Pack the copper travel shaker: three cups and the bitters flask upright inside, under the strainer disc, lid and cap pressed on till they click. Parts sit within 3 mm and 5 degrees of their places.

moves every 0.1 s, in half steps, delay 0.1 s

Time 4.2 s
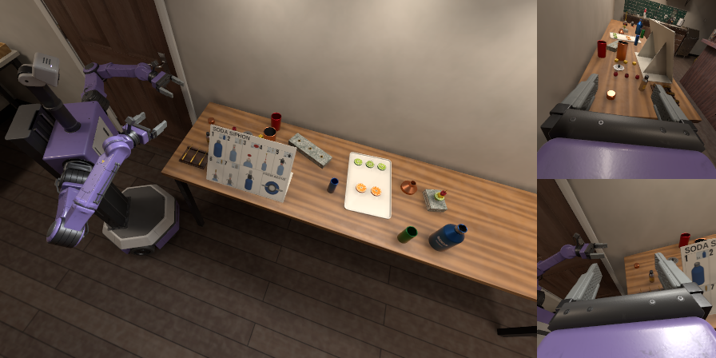C558 R386711453535522591593506463094e332729333 L383750546589520460459498409094e254757584

hold
R500496500 L500496500
R500490500e500490500 L500490500e500490500
R500478500e500478500 L500478500e500478500
R500464500e500464500 L500464500e500462500
R498450501e500452500 L500452500e500452500
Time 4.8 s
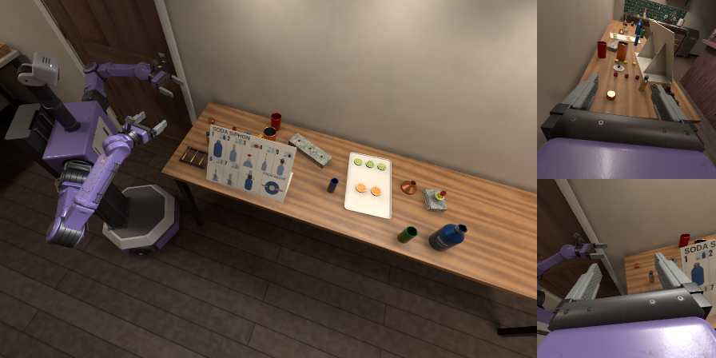C558 R386709453535522591593506463094e332726333 L383748546589520460459498409094e254754584

R500438500e501444502 L500438500e503446501
R500436500e501442502 L500436500e503446501
R500440500e501444502 L500440500e503446501
R500446500e500448500 L500446500e500448500
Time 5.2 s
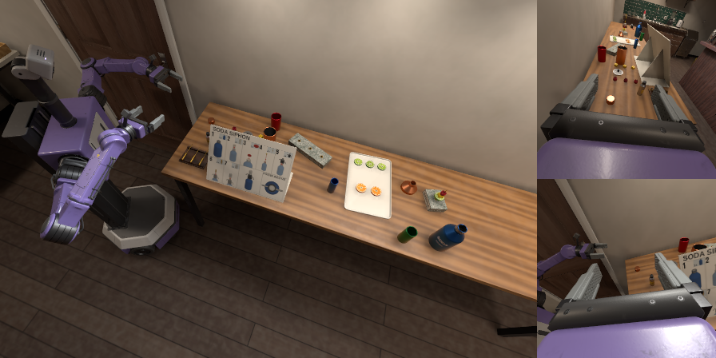C558 R386700453535522591593506463094e332717333 L383739546589520460459498409094e254746585

R500448500e500448500 L500446500e500450500
R499448498e499448498 L500448500e500448500
R500442500e500444500 L500442500e500444500
R500446500e500446500 L500446500e497444499
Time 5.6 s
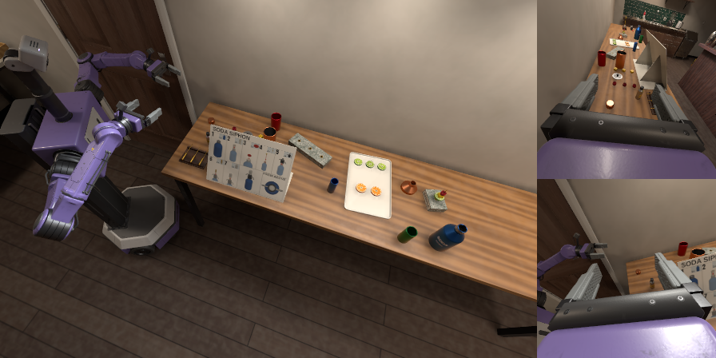C558 R386692453535522591593506463094e332709333 L383731546589520460459498409094e254738585

R500444500e500444500 L499444498e500446500
R500446500e499446498 L499446498e500446500
R500444500e500444500 L500444500e500444500
R500446500e500444500 L500446500e498444501
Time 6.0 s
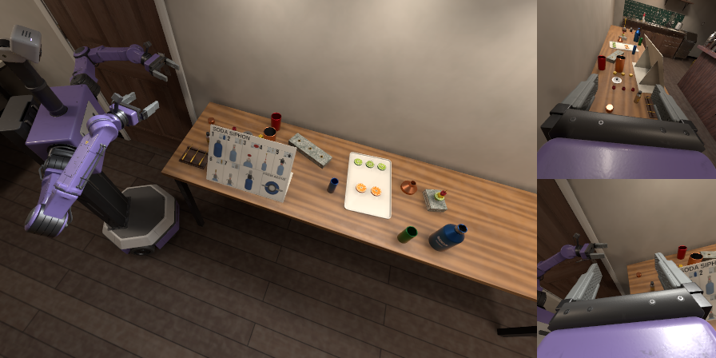C558 R386684453535522591593506463094e332703333 L383723546589520460459498409094e254731585

R500444500e500444500 L500444500e500444500
R500444500e500444500 L500442500e500444500
R500444500e500444500 L500442500e500444500
R499444498e500444500 L500444500e500444500
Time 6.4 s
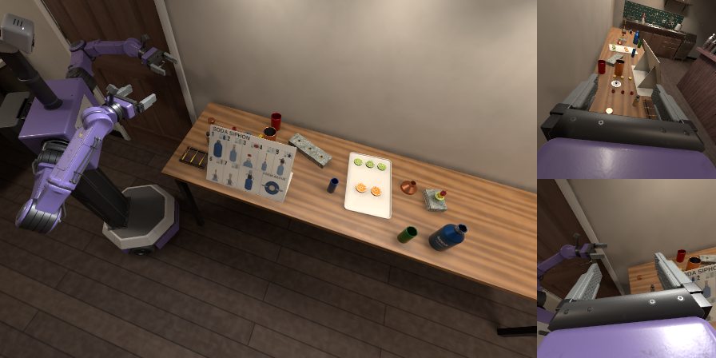C558 R386674453535522591593506463094e332692333 L383713546589520460459498409094e254720585

R499442498e500442500 L500442500e500442500
R500440500e500440500 L500442500e498440501
R500442500e500442500 L500442500e497440499
R500444500e500442500 L500446500e497442499
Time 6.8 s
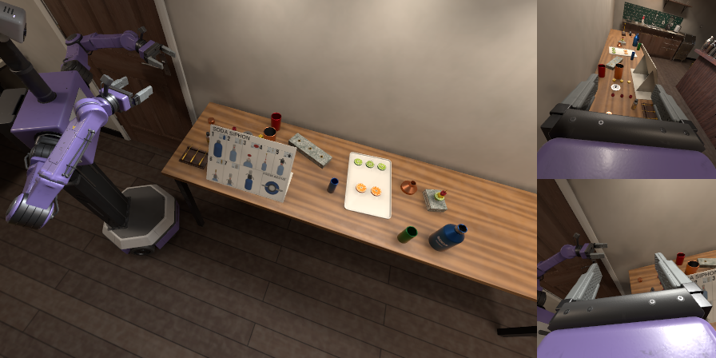C558 R386666453535522591593506463094e332685333 L383705546589520460459499409094e254713585

R500450500e499446498 L500450500e497442499
R500460500e499452496 L500460500e497448499
R500474500 L499472498e496464499
hold
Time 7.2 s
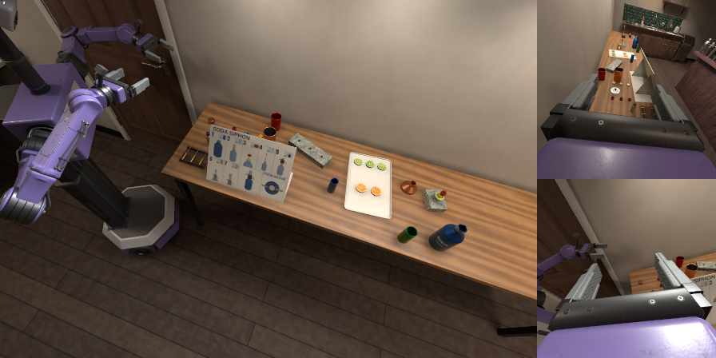C558 R386657453535522591593506463094e332675333 L383697546589520460459498409094e254702584

R500494500 L500494500
hold
hold
hold
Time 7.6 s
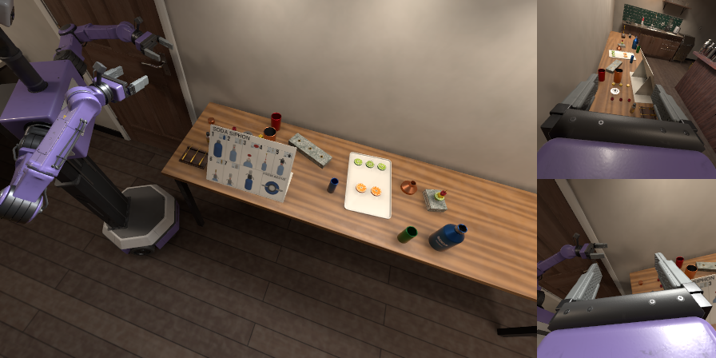C558 R386656453535522591593506463094e332674333 L383696546589520460459498409094e254702584

hold
B499500498
B497500492
B493500481
B489500468
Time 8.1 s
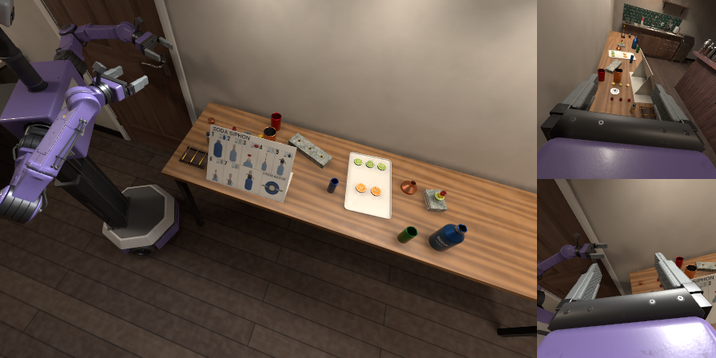C558 R386656452536522591592506462094e328674332 L384696544589520459458498409094e255702585

R496498495 L497496497 B485501456
L496496495 B482501446
B478501438
B476502432
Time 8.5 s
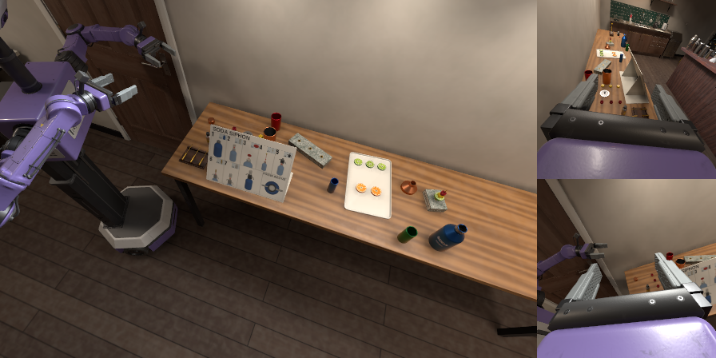C558 R378656436548522585586506450094e302674324 L388695528583520447446498416094e268702585

L499500498 B473502425
R496498499 B472502421
B471502420
B471502418
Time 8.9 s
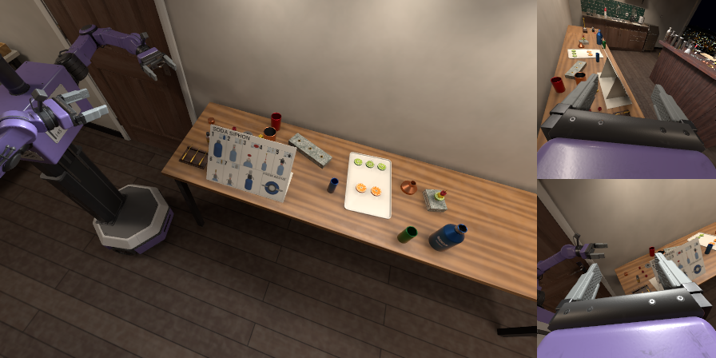C558 R360656414565522573574506433094e261674321 L391695501569520431429498429094e286702583

B471502419
B472502421
B474502426
B477502433
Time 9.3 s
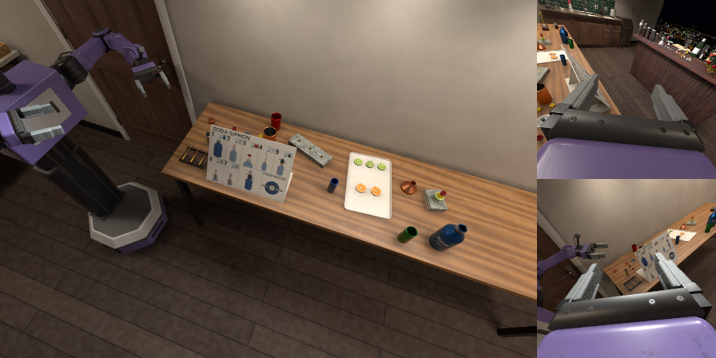C558 R337656394580522556556506417094e220674327 L386695472551520416415499447094e303702577

R503500501 B479502441
L503500501 B482501450
L503500503 B486501460
B490501471
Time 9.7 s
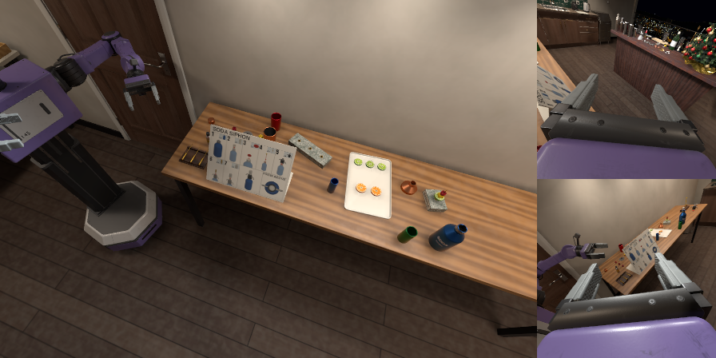C558 R319656385588521543543506410094e198674334 L380695454538520410408499461094e312702571

R504500501 B494501482
L503502501 B498501493
R507500502 B506501495
L503502501 B517500490
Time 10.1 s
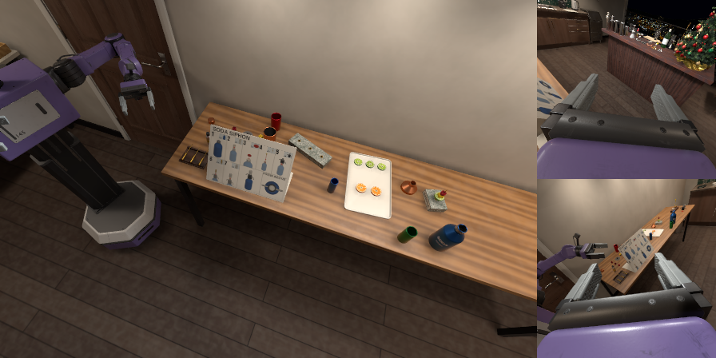C558 R312656382590522538538506408094e189674338 L377695448533520408406499466094e316702568

R506502498 B528500481
B538500474
B547499469
L504500492 B556498463
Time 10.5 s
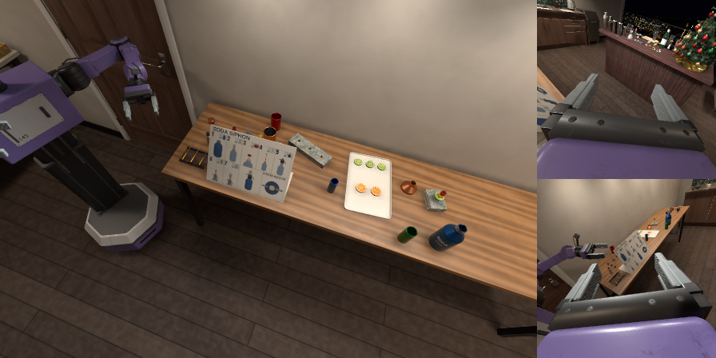C558 R319656372592522534533506406094e194674332 L386695435529520406405499470094e334702555

B562498459
L501500496 B567497458
R501502496 B570497457
B571497456
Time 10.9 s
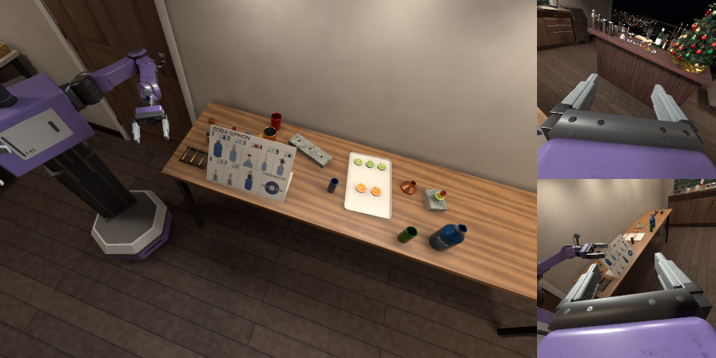C558 R327656350594522525524506403094e198674324 L401695407520520404402499480094e357702534

B571497457
B569497457
B566497460
B560497464
